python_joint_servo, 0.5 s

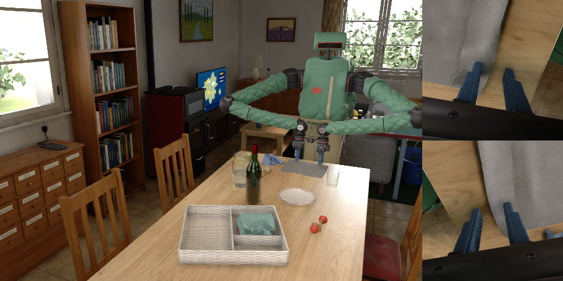R joints 73 40 -106 132 57 -80 11, 485 -75 27, 7 0 -100, 100 -6 7, 30. L joints 77 38 -110 131 59 -77 5, 493 68 26, 7 0 -100, -100 6 -7, 30. Torso joints 702. Base. Camera 2655 321 811, -87 -40 -30, -42 91 0
right.servo_j([1.277, 0.698, -1.852, 2.308, 0.999, -1.404, 0.191])
right.gripper.move(0.030)
left.servo_j([1.341, 0.670, -1.912, 2.288, 1.026, -1.347, 0.091])
left.gripper.move(0.030)
torso.move(0.702)
base.move(0.000, 0.000, 0.000)

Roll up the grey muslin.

right.servo_j([1.262, 0.696, -1.858, 2.291, 0.984, -1.394, 0.185])
right.gripper.move(0.023)
left.servo_j([1.327, 0.667, -1.919, 2.270, 1.012, -1.337, 0.085])
left.gripper.move(0.023)
